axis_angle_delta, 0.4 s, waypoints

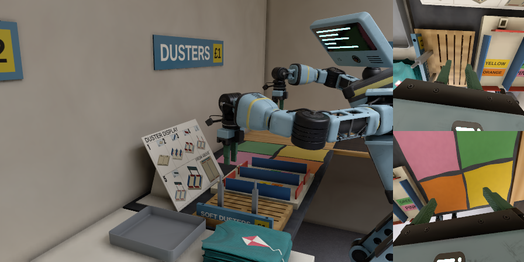R 545 -291 252, 0 1 -100, 0 -100 -1, 110. L 529 420 185, 2 -2 -100, -18 -98 1, 34. Base. Camera 80 1514 551, 46 -86 -21, -88 -47 -1

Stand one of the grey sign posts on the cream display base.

right position: 0.0 0.0 0.0
left position: -1.1 8.5 0.6; rotation: 0.08 0.12 0.99 10.8
base: 0.0 0.0 0.0
